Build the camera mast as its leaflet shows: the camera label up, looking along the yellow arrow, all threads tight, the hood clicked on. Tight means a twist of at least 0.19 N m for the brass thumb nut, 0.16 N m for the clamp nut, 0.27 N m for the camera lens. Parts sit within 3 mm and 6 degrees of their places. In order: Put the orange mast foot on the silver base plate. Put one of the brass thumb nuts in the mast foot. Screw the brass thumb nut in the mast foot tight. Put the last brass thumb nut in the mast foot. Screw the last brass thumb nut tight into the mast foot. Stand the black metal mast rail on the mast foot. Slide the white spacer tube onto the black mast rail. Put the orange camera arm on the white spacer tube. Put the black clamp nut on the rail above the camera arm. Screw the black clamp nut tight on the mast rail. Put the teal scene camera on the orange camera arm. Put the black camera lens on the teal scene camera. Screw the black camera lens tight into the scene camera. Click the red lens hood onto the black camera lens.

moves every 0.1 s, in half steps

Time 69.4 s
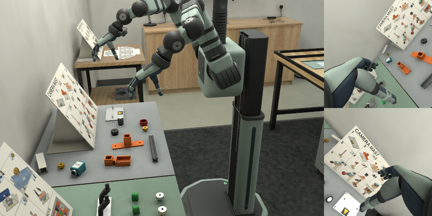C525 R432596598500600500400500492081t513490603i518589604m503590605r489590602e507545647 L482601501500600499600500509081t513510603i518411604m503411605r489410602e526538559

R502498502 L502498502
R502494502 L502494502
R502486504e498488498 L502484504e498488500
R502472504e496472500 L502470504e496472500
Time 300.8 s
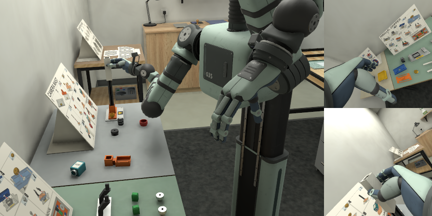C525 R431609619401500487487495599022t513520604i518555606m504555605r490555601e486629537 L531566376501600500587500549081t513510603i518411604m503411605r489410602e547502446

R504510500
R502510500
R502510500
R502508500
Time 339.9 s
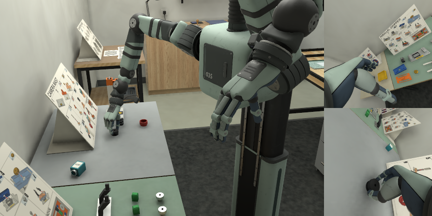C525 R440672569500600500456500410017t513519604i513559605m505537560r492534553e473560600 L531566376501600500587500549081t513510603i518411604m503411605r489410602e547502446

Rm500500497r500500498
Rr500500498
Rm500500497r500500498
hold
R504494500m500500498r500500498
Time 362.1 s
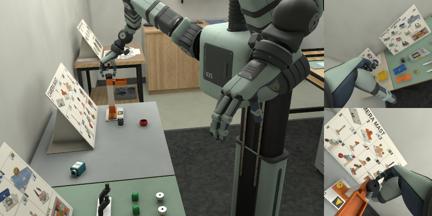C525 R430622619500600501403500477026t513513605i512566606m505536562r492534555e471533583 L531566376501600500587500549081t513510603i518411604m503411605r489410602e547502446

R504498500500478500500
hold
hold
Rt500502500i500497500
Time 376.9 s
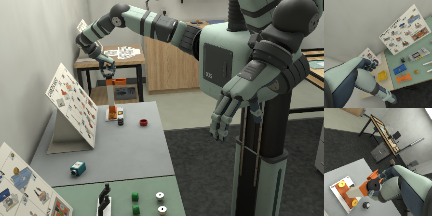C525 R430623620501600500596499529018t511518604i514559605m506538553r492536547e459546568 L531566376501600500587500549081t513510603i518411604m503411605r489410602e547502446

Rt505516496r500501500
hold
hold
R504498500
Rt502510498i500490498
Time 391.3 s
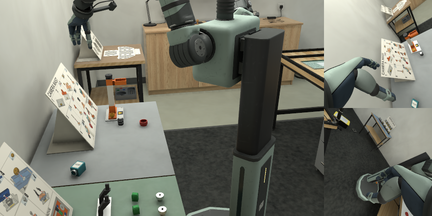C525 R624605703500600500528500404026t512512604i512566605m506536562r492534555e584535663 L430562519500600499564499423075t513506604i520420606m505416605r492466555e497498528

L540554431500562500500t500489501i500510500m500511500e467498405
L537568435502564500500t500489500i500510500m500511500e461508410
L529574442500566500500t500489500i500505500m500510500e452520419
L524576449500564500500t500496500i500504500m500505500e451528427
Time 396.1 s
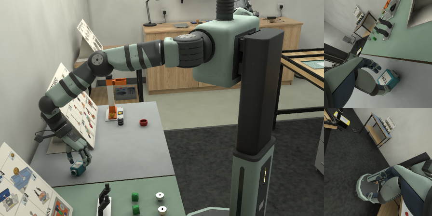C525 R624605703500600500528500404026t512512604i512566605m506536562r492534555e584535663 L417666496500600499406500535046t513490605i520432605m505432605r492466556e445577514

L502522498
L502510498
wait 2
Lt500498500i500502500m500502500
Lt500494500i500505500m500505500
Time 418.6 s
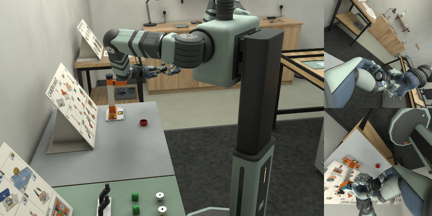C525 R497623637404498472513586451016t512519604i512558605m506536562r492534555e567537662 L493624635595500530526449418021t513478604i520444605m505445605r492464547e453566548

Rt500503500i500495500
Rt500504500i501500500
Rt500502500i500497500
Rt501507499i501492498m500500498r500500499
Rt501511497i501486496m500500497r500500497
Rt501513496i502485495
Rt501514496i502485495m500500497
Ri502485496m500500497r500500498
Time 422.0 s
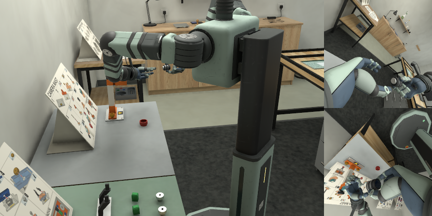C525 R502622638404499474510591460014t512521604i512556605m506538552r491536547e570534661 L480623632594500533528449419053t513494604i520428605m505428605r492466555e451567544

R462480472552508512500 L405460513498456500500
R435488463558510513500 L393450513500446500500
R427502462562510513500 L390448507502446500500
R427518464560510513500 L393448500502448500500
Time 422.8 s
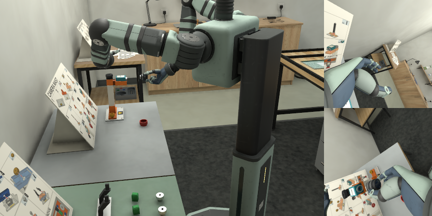C525 R472630624401497485491589545014t512521604i512556605m506538552r491536547e531541642 L432600632543495590577450460054t513494604i520428605m505427605r492466555e447552525

R441518481519504508500 L410444452509450493500
R463506494508502503500 L417448441509450491500
R482502500502502500500 L428456432508450485500
R490498499 L446480420509452475500
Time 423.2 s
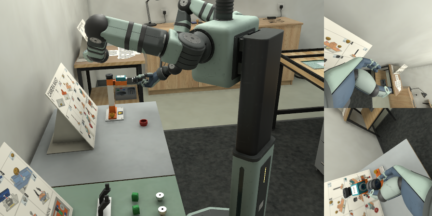C525 R464631622401496487490586550014t512521604i512556605m506538552r491536547e527547640 L413590618506486599582444488054t513494604i520428605m505427605r492466555e447547512

R492498497 L470510413508460463500
R494498499 L505552427504476451500
R496498498 L540582449500492446500
R498500500 L563596466496504446500
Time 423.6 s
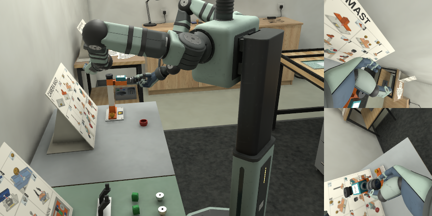C525 R462631621401496487490586550014t512521604i512556605m506538552r491536547e528547641 L415603604485487598557418497054t513494604i520428605m505427605r492466555e448549500

R500500502 L574594477494510448500
L582590480492514451500
R502498500 L586584480492514451500
L592578475492514451500
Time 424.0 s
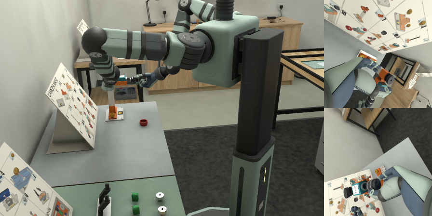C525 R461631622401496487490586550014t512521604i512556605m506538552r491536547e528548641 L433623599491496600521402498054t513494604i520428605m505427605r492466555e447555498

L588568478492514453500
L555542502495508470500
L521514528497504490500
L504500538
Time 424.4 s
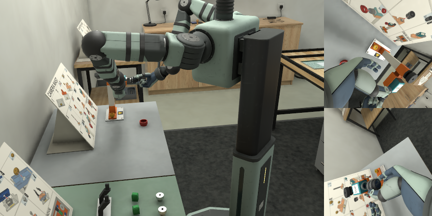C525 R461631622401496487490586550014t512521604i512556605m506538552r491536547e528548641 L443631601496500600503400500054t513494604i520428605m505427605r492466555e446558501

L502498532
L503498522
L501496512
L503496508
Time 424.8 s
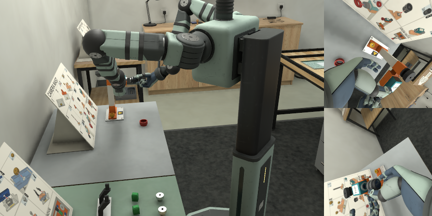C525 R461631622401496487490586550014t512521604i512556605m506538552r491536547e528548641 L442631605496500600504400501054t513494604i520428605m505427605r492466555e445558506

L503498506
hold
L502500504
hold
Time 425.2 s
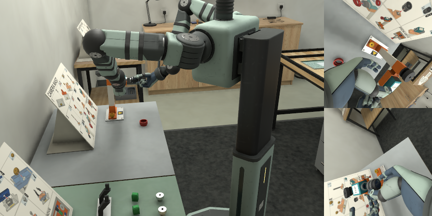C525 R461631622401496487490586550014t512521604i512556605m506538552r491536547e528548641 L442631606496500600504400501054t513494604i520428605m505427605r492466555e445558507

R502498500 L502498502
hold
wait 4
R504500504 L504498502
R506500503 L504498504
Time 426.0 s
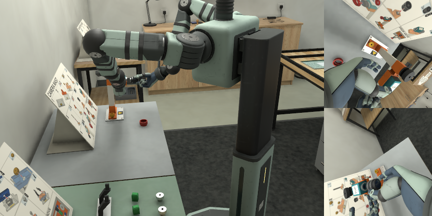C525 R461631622401496487490586550014t512521604i512556605m506538552r491536547e528548641 L442631607496500600504400501054t513494604i520428605m505427605r492466555e445558507

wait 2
R502498500
L504498500
L507500511
L511504527
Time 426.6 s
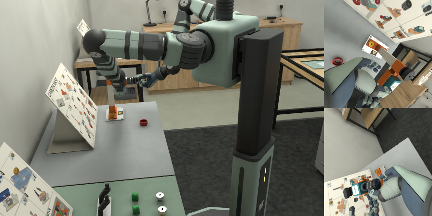C525 R462631622401496487490586550014t512521604i512556605m506538552r491536547e528548641 L443631608496500600504400501054t513494604i520428605m505427605r492466555e445558509

L511504539
L507500543
L504500538
L504498530
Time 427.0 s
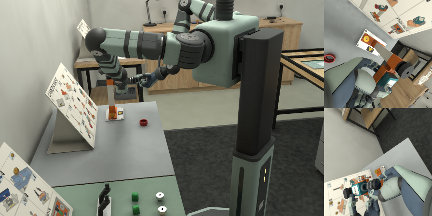C525 R462631622401496487490586550014t512521604i512556605m506538552r491536547e528548641 L444632616496501600504400501054t513494604i520428605m505427605r492466555e445559517

L502496516
L502498504
hold
hold
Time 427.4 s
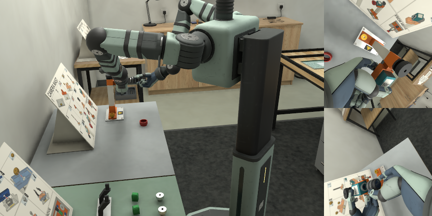C525 R462631622401496487490586550014t512521604i512556605m506538552r491536547e528548641 L444632619496500600504400501054t513494604i520428605m505427605r492466555e445559519

Lt500498500i500501500m500501500
Lt500494500i500505500m500505500
hold
Lt500495500i500505500m500505500
Lt500496500i500505500m500505500
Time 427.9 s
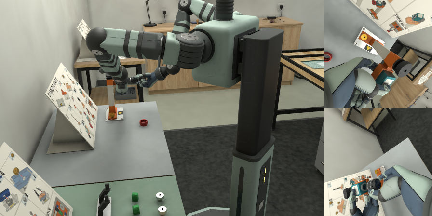C525 R462631622401496487490586550014t512521604i512556605m506538552r491536547e528548641 L444632619496500600504400501044t513489604i520432605m505432605r492466555e445559519

Lt500496500i500505500m500505500
L502498500t500501500i500505500m500505500
Li500506500m500505500
Li500506500m500505500
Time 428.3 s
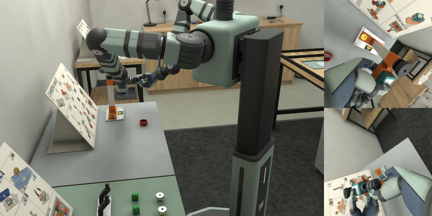C525 R462631622401496487490586550014t512521604i512556605m506538552r491536547e528548641 L444632619496501600504400501038t513489604i520438606m505438605r492466555e445559519

Li500501500m500505500
Lt500495499i499502499m500501499
Lt501484498i499507498m500505498r500500499
Lt502472494i498513497m500510496r500500497
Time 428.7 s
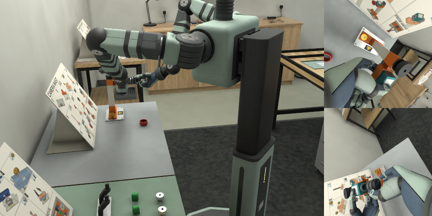C525 R462631622401496487490586550014t512521604i512556605m506538552r491536547e528548641 L444632619496501600504400501035t513488604i520440605m505440605r492466555e445559519

Lt503465489i498518495m500516494
hold
Lt503465488i498520494m499518493r500500498
Lr500500498
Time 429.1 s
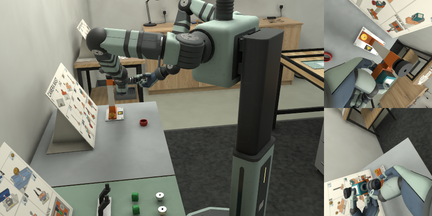C525 R462631622401496487490586550014t512521604i512556605m506538552r491536547e528548641 L444632619496501600504400501033t512486604i520440605m506440605r492466552e445559519

Lr500500498
Lr500500498
Lr500500498
Lr500500498
Lr500499498
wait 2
Lr500499499
Rt502514497
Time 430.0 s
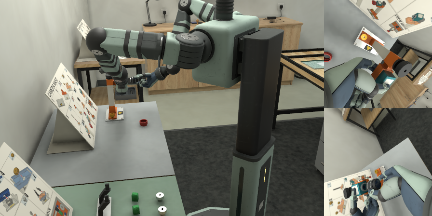C525 R462631622401496487490586550014t512521604i512556605m506538552r491536547e528548641 L444632619496500600504400501033t512486604i520441605m505440605r492465548e445559519

hold
hold
Lr500499500
Lt504465488
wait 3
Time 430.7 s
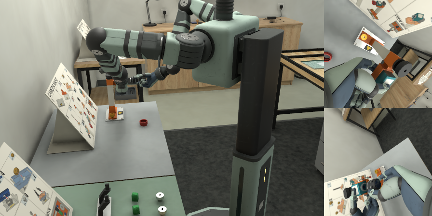C525 R462631622401496487490586550014t513521604i512556605m506538552r491536547e528548641 L444632619496500600504400501033t513486604i520441605m505440605r492463547e445559519

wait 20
Lm499517494
hold
hold
Lt504465487m500517493
hold
hold
hold
hold
hold
hold
hold
hold
hold
hold
R500498500
R496498500498504502500
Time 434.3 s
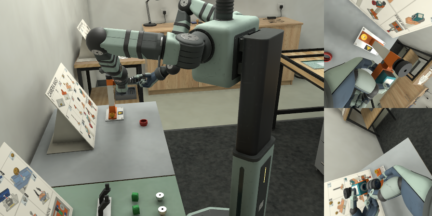C525 R461631622401496487490586550014t513521604i512556605m506538552r491536547e528548641 L444632619496501600504400501033t513486604i521441605m506440605r492463547e445559519

R492498501
R490498499
R492498499
R492496499
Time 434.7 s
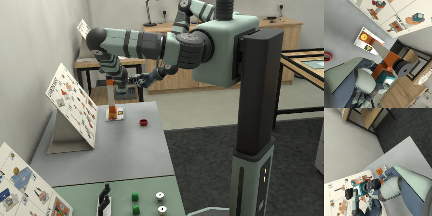C525 R459631622401495489490587549014t513521604i512556605m506538552r491536547e528549642 L444632619496501600504400501033t513486604i521441605m506440605r492463547e445559519

R492496499
R492498499
R492498497
R494498499
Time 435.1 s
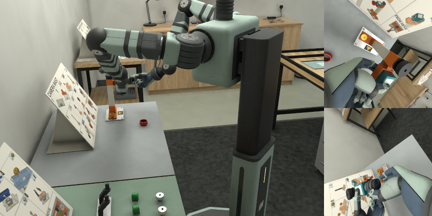C525 R457631622401495489490587549014t513521604i512556605m506538552r491536547e527550642 L443632619496501600504400501033t513486604i521441605m506440605r492463547e445559519

R502498500t500514496 L502498500
hold
hold
hold
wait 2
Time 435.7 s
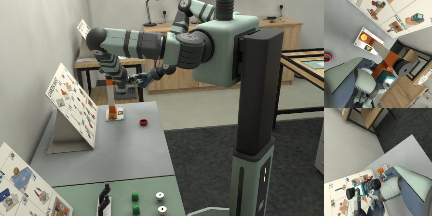C525 R457631622401495489490587549014t512521604i512555605m506538552r491536547e527550642 L443632619496501600504400501033t513486604i521441605m506440605r492463547e445559519

hold
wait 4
R504500498455498497500
R504500498412496492500
R504498500396494490500
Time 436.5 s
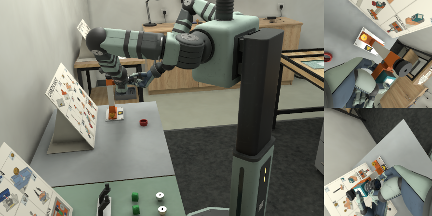C525 R457631622401495489494599510014t511520604i513555605m506538552r491536547e533548647 L443632618496500600504400501033t513486604i521440605m506440605r492463547e445559519

R502498500394494490500
R502496500394494488500
R502496498400494490500 Li497519494
R502496498425494493500
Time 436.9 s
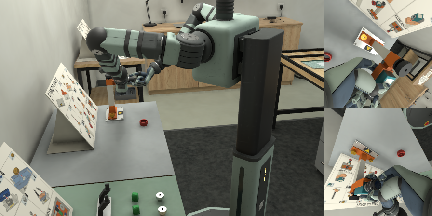C525 R457631622401495490502579439014t511520604i513555605m506538552r491536547e546558660 L443632619496501600504400501033t513486604i520441605m506440605r492463547e445559519

R504498500451496496500
R502498500463498496500t503515496i502487496
R502498498465498496500
R502498500466498498500
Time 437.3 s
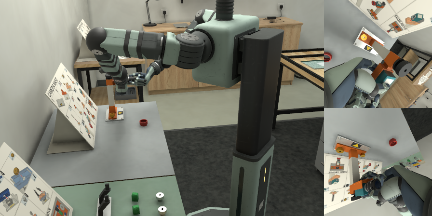C525 R457631622401495490506558419014t511520604i513555605m506538552r491536547e549566663 L443632619496501600504400501033t513486604i520440605m506440605r492463547e445559519

R502498500461498497500
R502498498437496493500
R502496500416494492500
R502498502441496495500
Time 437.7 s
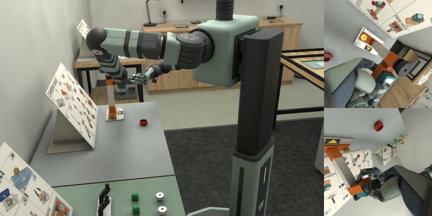C525 R457631622401495489510514402014t511520604i513555605m506538552r491536547e553581663 L443632619496501600504400501033t513486604i520440605m506440605r492463547e445559519

R502500500
Li498519494
Rt504515497
hold
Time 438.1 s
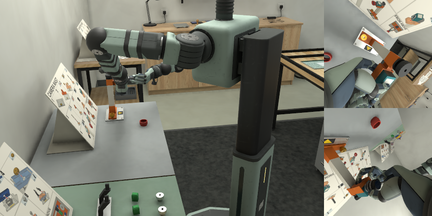C525 R457631622401495489510511401014t511520604i513555605m506538552r491536547e554584663 L443632619496501600504400501033t513486604i521440605m506440605r492463547e445559519

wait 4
Rt503514497i502488497
Rt501506499i501495499
Rt500499500i500501500
hold
Rt500499500
Ri500501500
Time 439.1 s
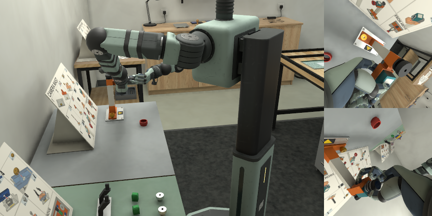C525 R457631622401495489510511401017t511518605i512557605m506538552r491536547e554584663 L443632619496501600504400501033t513486604i521441605m506440605r492463547e445559519

Rt500498500i500502500
R502498498t501495500i500507500m500499501r500499501
Rt501494500m500499505r500499504
R502498498t501497500m500498506r501498506
Rt501500500m499499507r501499506
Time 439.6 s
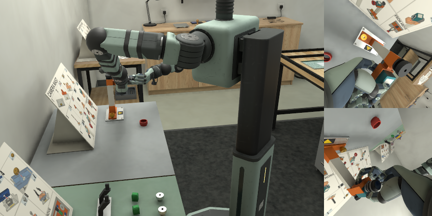C525 R457631622401495489510511401024t512513605i512563605m506537556r491535550e553585662 L443632619496501600504400501033t513486604i521441605m506440605r492463547e445559519

Rm499500505r500499505 Lm498518493
Rm500500504r500500503
Rm500500502
Rr500500501 Lm500517493
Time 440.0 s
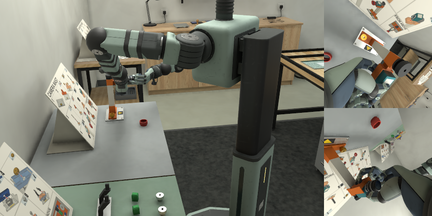C525 R457631622401495489510511401023t513514605i512564605m505536562r492534555e553585662 L443632619496501600504400501033t513486604i520440605m504440605r492463547e445559519

hold
hold
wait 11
R502498500506500501500t500501500
R502498500518500502500
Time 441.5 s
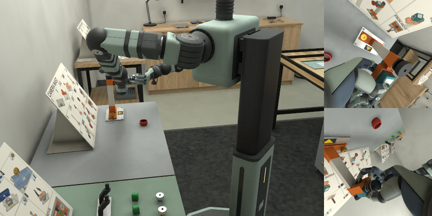C525 R457631622401495489510514402023t513515605i512564605m505536562r491534555e553584663 L443632619496501600504400501033t513486604i520441605m504440605r492463547e445559519

R502498498547502505500
R502498498576504509500
R502498500588506510500
R502500500590506510500
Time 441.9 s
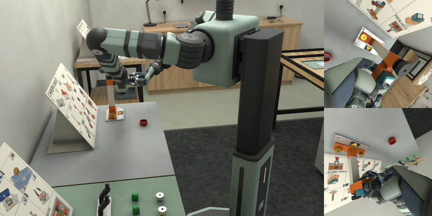C525 R457631622401494489505564424023t513515605i512564605m505536562r491534555e550568663 L443632619496501600504400501033t513486604i520440605m504440605r492463547e445559519

R504500500592506509500
R504500500592506509500
R502500500590506510500
R502500500590506510500e441452446
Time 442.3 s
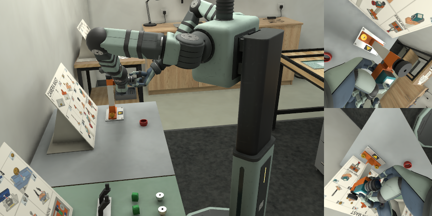C525 R457631622401494489497598482022t513515605i512564605m505536562r491534555e542553656 L443632619496501600504400501033t513486604i520440605m504440605r492463547e445559519

R502500500592506509500
R500498500590506510500
R502500500588506510500
R502498500586506510500
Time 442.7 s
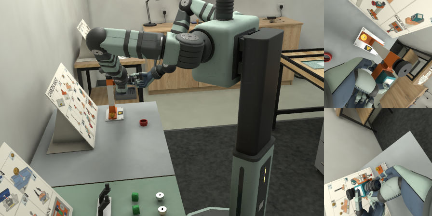C525 R457631622401495488490587548022t513515605i512564605m505536562r491534555e529548643 L443632619496500600504400501033t513486604i520441605m504440605r492463547e445559519

R502498498565504508500 Lt503465487
R502498500543504507500
R502500502525504503500
R502500502512502503500
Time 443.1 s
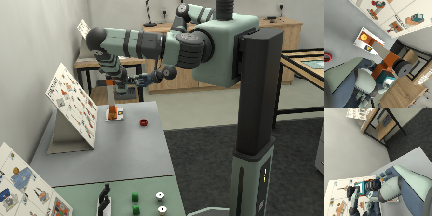C525 R457631623401495489488568572022t513515605i512564605m505536562r491534555e524556640 L443632619496501600504400501033t512486604i520441605m504440605r492463547e445559519

L504498500
hold
R502498498500502500500
Lt504465488
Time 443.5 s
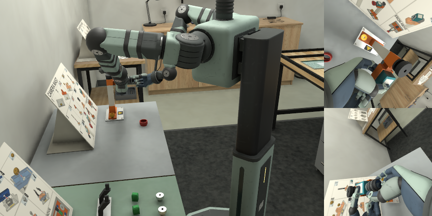C525 R457631622401495489488567573022t513515605i512564605m505536562r491534555e524557640 L443632619496501600504400501033t512486604i520441605m504440605r492463547e445559519

hold
hold
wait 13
Rt500504500i500496500
Rt500506500i500495500
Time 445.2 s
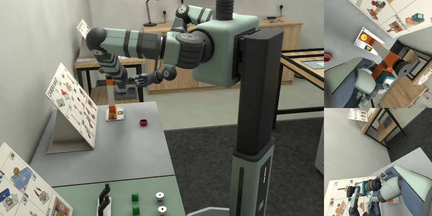C525 R457631622401495489488567573020t513517605i513562605m505536562r491534555e525557640 L443632619496501600504400501033t512486604i520441605m504440605r492463547e445559519

Ri500495500
Rt500505500i500494500
Rt500505500i500494500
Rt500501500i500498500
Rt500506498i501494498
Rt501511497i502489497m500500498r500500498
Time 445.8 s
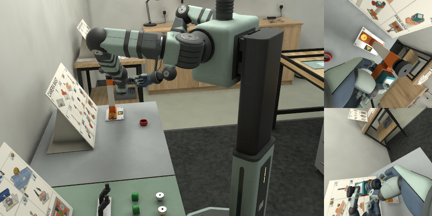C525 R457631622401495489489567573014t513520605i513558606m505536562r491534555e525557640 L443632619496501600504400501033t512486604i520441605m504440605r492463547e445559519

Rt501516496i502486496m500500497
Rt501515496r500500497
R504498500482498498500t501515496i502486496m500500497
R506500501441496493500m500500497r500500498
